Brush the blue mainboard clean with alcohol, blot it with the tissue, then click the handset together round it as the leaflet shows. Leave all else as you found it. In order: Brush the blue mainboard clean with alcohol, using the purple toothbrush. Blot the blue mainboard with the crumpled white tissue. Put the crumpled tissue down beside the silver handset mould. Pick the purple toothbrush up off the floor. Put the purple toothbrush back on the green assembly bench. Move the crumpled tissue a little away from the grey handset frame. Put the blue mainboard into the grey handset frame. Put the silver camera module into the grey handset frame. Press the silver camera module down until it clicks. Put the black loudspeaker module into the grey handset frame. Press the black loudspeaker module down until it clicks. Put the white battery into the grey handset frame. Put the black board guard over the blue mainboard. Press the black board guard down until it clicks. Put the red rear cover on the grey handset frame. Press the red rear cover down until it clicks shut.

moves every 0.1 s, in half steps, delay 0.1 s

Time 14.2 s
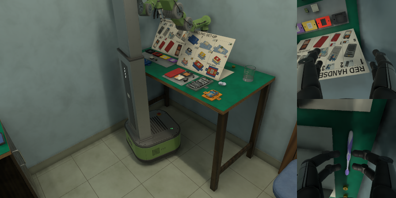C533 R605679699496599489573510567026t518479630i518521631m482521631r482479631e557602649 L520621780500600500460500591126t518574647i518426647m482426647r482574647e488586715

hold
hold
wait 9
R501500499
R503504500
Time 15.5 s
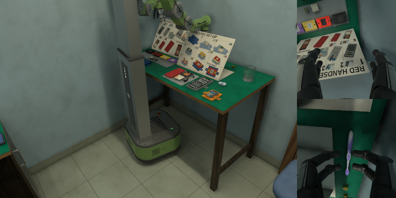C533 R605679699496599489573510567026t518479630i518521631m482521631r482479631e557601649 L520621780500600500460500591126t518574647i518426647m482426647r482574647e488586715

R503510503e511480512 Le501502501
R504512504500498500500
R502512506
R501514504
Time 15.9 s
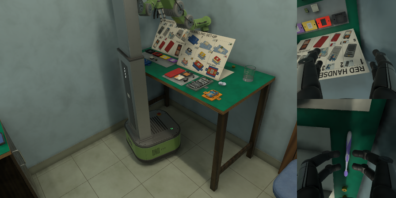C533 R606681700496599489573511567026t518479630i518521631m482521631r482479631e559598651 L519620780500600500459500591126t518574647i518426647m482426647r482574647e488586715

R497512503
R494508500501502499500
R492506497
R492504497
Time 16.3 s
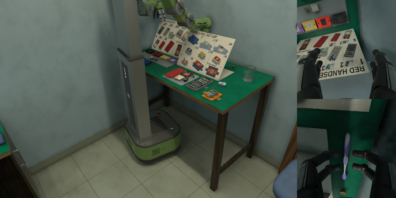C533 R606683701496599489573510567026t518479630i518521631m482521631r482479631e560597652 L520621780500600500459500591126t518574647i518426647m482426647r482574647e488586715

R495502497
hold
R497500497
hold
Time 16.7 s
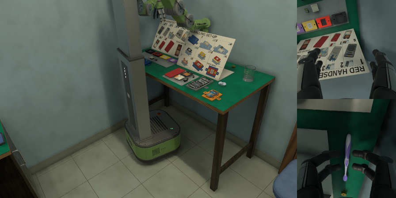C533 R605684701496599489573510567026t518479630i518521631m482521631r482479631e559598652 L519621780500600500459500591126t518574647i518426647m482426647r482574647e488586715

hold
R499500499
R497506497499500501500
R499512499
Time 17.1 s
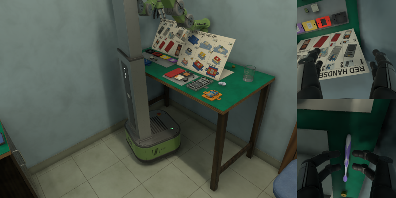C533 R605685701496599489573510567026t518479630i518521631m482521631r482479631e559598652 L519621780500600500460500591126t518574647i518426647m482426647r482574647e488586715

R500516497497500503500
R500518497
R500518497
R499520499
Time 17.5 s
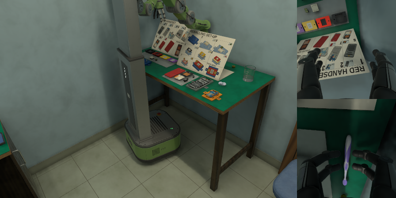C533 R605689701494599487573513567026t518479630i518521631m482521631r482479631e562593656 L520621780500600500460500591126t518574647i518426647m482426647r482574647e488586715

R497518497
R496510496
R495506494
hold
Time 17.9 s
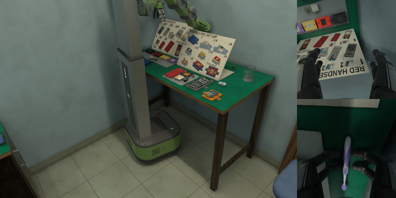C533 R605692701495599487573513567025t518479630i518520630m482521631r482479631e566588659 L520621780500600500460500591126t518574647i518426647m482426647r482574647e488586715

R495502494501500501500
hold
hold
R498496494
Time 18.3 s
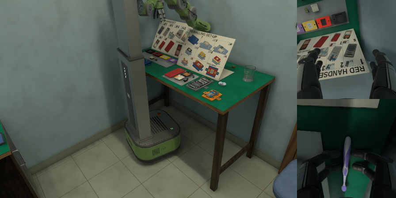C533 R605692701494599488573512567025t518479630i518520630m482521631r482479631e566588659 L519621780500600500460500591126t518574647i518426647m482426647r482574647e488586715

R498490494i500502502
hold
R497494497i500501501
Ri500499500
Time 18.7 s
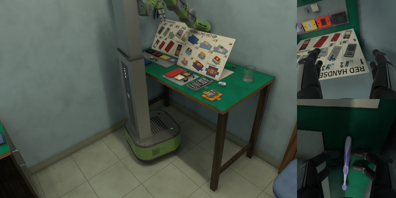C533 R605692700494599488573512567026t518479630i518521631m482521631r482479631e564591657 L520621780500600500459500591126t518574647i518426647m482426647r482574647e488586715

Ri500499499
Rt500503500i500496499m500497500r500503500
Rt500508501i500494500m500495500r500505500
Rt500510500i500495500m500495500r500505500
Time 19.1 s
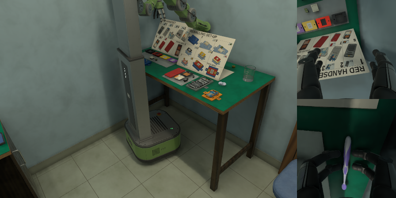C533 R605691701494599488573513567025t518480630i518520631m482520631r482480631e565590658 L520621780500600500459500591126t518574647i518426647m482426647r482574647e488586715

Rt500503500i500495500m500495500r500505500
Rt500502500i500495500m500495500r500505500
Rt500501500i500495500m500495500r500505500
Ri500500499r500501500
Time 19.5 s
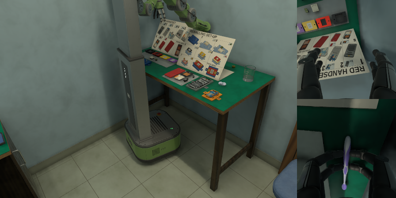C533 R605691701494599488573512567011t518487631i518514631m482514631r482486631e565590658 L519621780500600500460500591126t518574647i518426647m482426647r482574647e488586715

Rt500499499i500497498m500498499r500503498
Rt500500498i500494497m500496497r500506497
Rt500501498i500494497r500506496
Rt500504498i500493497m500494497r500508497
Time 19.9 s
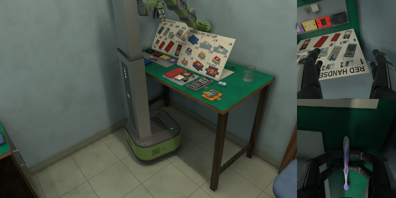C533 R605691701494599488573513567010t518487630i518512630m482511630r482487630e565590658 L520621780500600500460500591126t518574647i518426647m482426647r482574647e488586715

Ri500493497m500494497r500508496
Rt500505498i500492497m500493497r500509496
Rt500506497i500491496m500492496r500509495
hold
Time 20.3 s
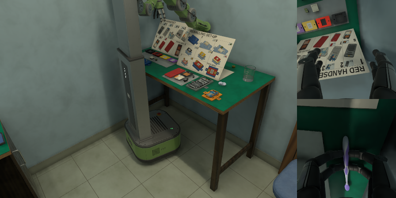C533 R605691701494599488573513567009t518487630i518512630m482511630r482488631e565590658 L519621780500600500460500591126t518574647i518426647m482426647r482574647e488586715

Ri500491495r500510494
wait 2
R499496496
R499490496
R499480496
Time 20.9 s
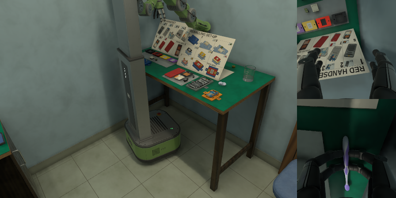C533 R605691701494599488573513567009t518487631i518512630m482511630r482488631e565590658 L520621780500600500460500591126t518574647i518426647m482426647r482574647e488586715

R500470494
R502454490
R504438486501500499500
R505422482502500496500
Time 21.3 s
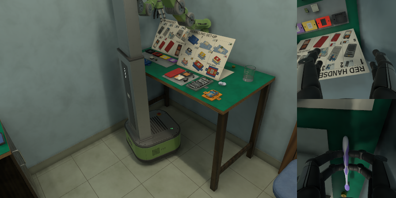C533 R606684700494599488573512567009t518487631i518512630m482511630r482488631e561596653 L520621780500600500460500591126t518574647i518426647m482426647r482574647e488586715

R510410478502502496500
R511398477502502496500
R514392474502502496500
R522390464498506491500
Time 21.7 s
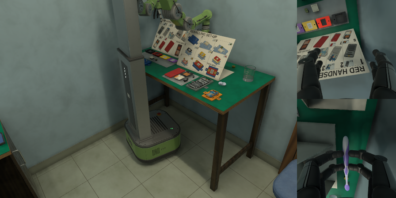C533 R608664696498600491574508567009t518487631i518512630m482511630r482488631e556601646 L519621780500600500460500591126t518574647i518426647m482426647r482574647e488586715

R530392455492510485500
R536400441483514481500
R542408430476516476500
R546414419470518473500t500506496m500493497
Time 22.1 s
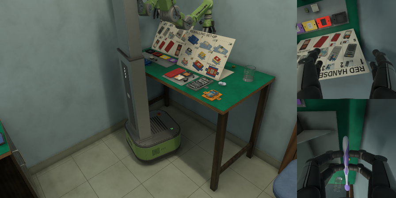C533 R615643685508598484580503560009t518487631i518512630m482511630r482488631e555599643 L520621780500600500460500591126t518574647i518426647m482426647r482574647e488586715

R545416412466518471500
R541418407464518468500
R534420406461518468500
R527420404459520469500
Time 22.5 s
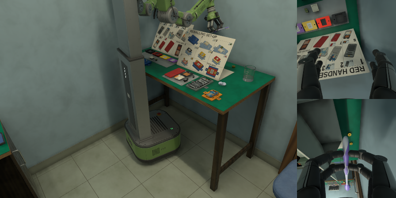C533 R624626667525589461587497550009t518487631i518512630m482511630r482488631e555593641 L520621780500600500460500591126t518574647i518426647m482426647r482574647e488586715

R523418402459520469500
R517418399456518469500
R512422399454518469500
R507424397449518470500
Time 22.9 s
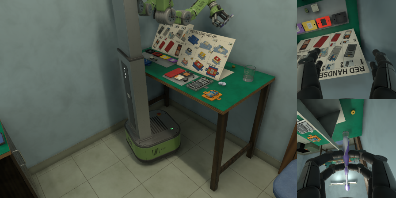C533 R629609646535567435591490539009t518487631i518512630m482511630r482488631e552589638 L520621780500600500460500591126t518574647i518426647m482426647r482574647e488586715

R502424397448518471500
R496424394446518473500
R492428392444518473500
R489430392439518474500
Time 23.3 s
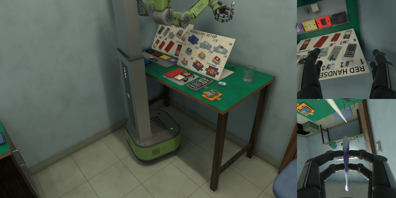C533 R629592624536533412593484532009t518487631i518512630m482511630r482488631e549591633 L520621780500600500460500591126t518574647i518426647m482426647r482574647e488586715

R486434392435516475500
R482438390429516477500
R479444390425518479500
R479452393420518483500
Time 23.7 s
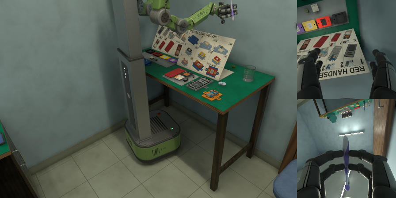C533 R625577602526484405594482529009t518487631i518512630m482511630r482488631e544598623 L520621780500600500460500591126t518574647i518426647m482426647r482574647e488586715

R482462398417518485500
R484474407414518491500
R488484414414518496500
R492498424415518504500
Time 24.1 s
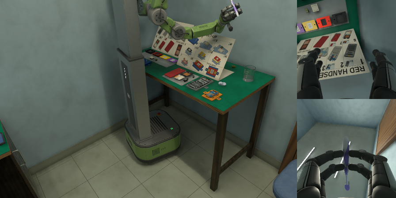C533 R621569584512438422596487525009t518487631i518512630m482511630r482488631e539604613 L520620780501600500460500591126t518574647i518426647m482426647r482574647e488586715

R498508435416520508500
R506522447417520512500e540496451 Le500502500
R511530455420520515500
R517540468421520519500
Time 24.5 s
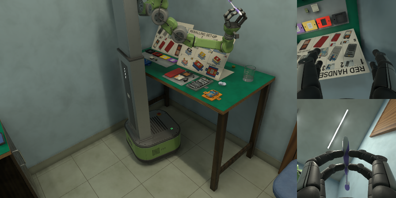C533 R621570571508403477599506512009t518487630i518512630m482511630r482488631e544607605 L520620780501600500459500591126t518574647i518426647m482426647r482574647e488586715

R522548480422524524500t500507495m500494498
R530556492423524525500
R535562503425526527500
R543570512425528530500
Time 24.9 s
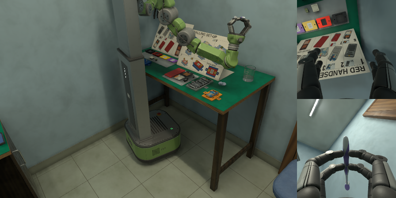C533 R627581568525407529597522487009t518487630i518512630m482511630r482488631e551607591 L520620779500600500460500591126t518574647i518426647m482426647r482574647e488586715

R550578523424530532500
R555582532427530535500
R559586539428530537500
R564588545431532537500
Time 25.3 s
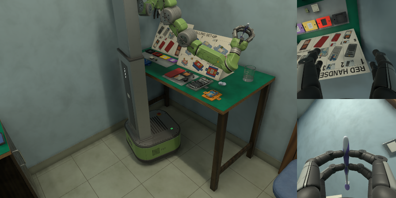C533 R639598574553441561584528454009t518487630i518512630m482511630r482488631e552607583 L520620779500600500459500591126t518574647i518426647m482426647r482574647e488586715

R567590548431534537500
R566592551434534537500
R565588549436534536500
R558578544443532532500
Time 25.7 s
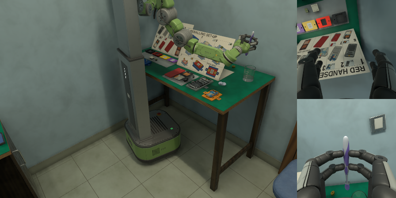C533 R653619583577489562563518425009t518487630i518512630m482511630r482488631e546608589 L520620779500600500459500591126t518574647i518426647m482426647r482574647e489586715

R549562540450528528500
R535544530463522522500
R523526520477514513500
R511512512490508506500
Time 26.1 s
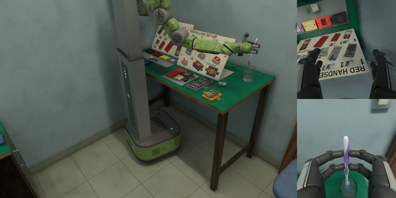C533 R663632589586519548548503412009t518487630i518512630m482511630r482488631e543609597 L520621780500600500460500591126t518574647i518426647m482426647r482574647e489586715

hold
hold
hold
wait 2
R498496504
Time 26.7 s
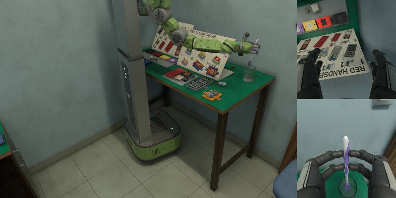C533 R664634590587524544545501411009t518487630i518512630m482511630r482488631e542609598 L520620779500600500460500591126t518574647i518426647m482426647r482574647e488586715

R497496505
hold
hold
hold
R501506499e504510499
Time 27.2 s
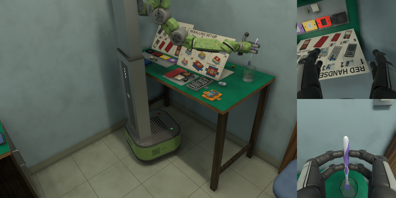C533 R664634591587524544545501411009t518487630i518512630m482511630r482488631e542609598 L520620779500600500459500591126t518574647i518426647m482426647r482574647e488586715

R507518499
R510538499
R510556499
R504576499
